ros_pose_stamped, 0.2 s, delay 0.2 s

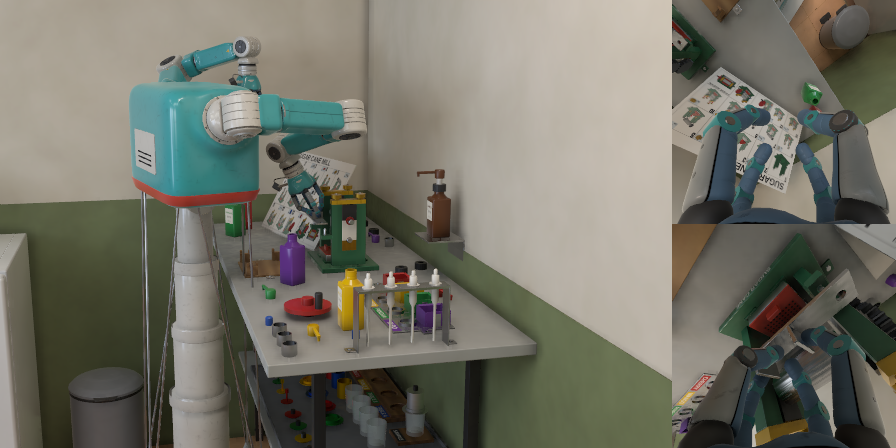R 372 2 157, 45 -12 -89, 86 -22 46, 6, tips 0 -9 123, 31 0 125, 0 10 123, -29 0 125. L 304 349 415, -1 0 -100, -99 14 1, 41, tips 0 27 123, 27 0 123, 0 -27 123, -27 0 123. Base. Camera -727 -2241 646, 45 87 -21, 89 -46 0
right_pose: {position: {x: 0.3716, y: 0.0022, z: 0.1569}, orientation: {x: 0.767, y: 0.595, z: 0.144, w: 0.190}}
right_gripper: {position: 0.0059}
right_thumb: {thumb_x: 0.0000, thumb_y: -0.0092, thumb_z: 0.1230}
right_index: {index_x: 0.0315, index_y: 0.0000, index_z: 0.1253}
right_middle: {middle_x: 0.0000, middle_y: 0.0101, middle_z: 0.1230}
right_ring: {ring_x: -0.0293, ring_y: 0.0000, ring_z: 0.1254}
left_pose: {position: {x: 0.3039, y: 0.3494, z: 0.4148}, orientation: {x: 0.656, y: -0.755, z: -0.002, w: 0.003}}
left_gripper: {position: 0.0406}
left_thumb: {thumb_x: 0.0000, thumb_y: 0.0269, thumb_z: 0.1230}
left_index: {index_x: 0.0269, index_y: 0.0000, index_z: 0.1231}
left_middle: {middle_x: 0.0000, middle_y: -0.0270, middle_z: 0.1229}
left_ring: {ring_x: -0.0269, ring_y: 0.0000, ring_z: 0.1232}
base: {forward: 0.0000, left: 0.0000, turn_left: 0.000}

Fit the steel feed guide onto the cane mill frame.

right_pose: {position: {x: 0.3791, y: -0.0002, z: 0.1509}, orientation: {x: 0.767, y: 0.595, z: 0.145, w: 0.189}}
right_gripper: {position: 0.0052}
right_thumb: {thumb_x: 0.0000, thumb_y: -0.0090, thumb_z: 0.1222}
right_index: {index_x: 0.0180, index_y: 0.0000, index_z: 0.1216}
right_middle: {middle_x: 0.0000, middle_y: 0.0100, middle_z: 0.1230}
right_ring: {ring_x: -0.0162, ring_y: 0.0000, ring_z: 0.1217}
left_pose: {position: {x: 0.3040, y: 0.3494, z: 0.4149}, orientation: {x: 0.656, y: -0.755, z: -0.002, w: 0.003}}
left_gripper: {position: 0.0408}
left_thumb: {thumb_x: 0.0000, thumb_y: 0.0270, thumb_z: 0.1225}
left_index: {index_x: 0.0266, index_y: 0.0000, index_z: 0.1230}
left_middle: {middle_x: 0.0000, middle_y: -0.0271, middle_z: 0.1229}
left_ring: {ring_x: -0.0272, ring_y: 0.0000, ring_z: 0.1232}
base: {forward: -0.0001, left: 0.0000, turn_left: 0.000}
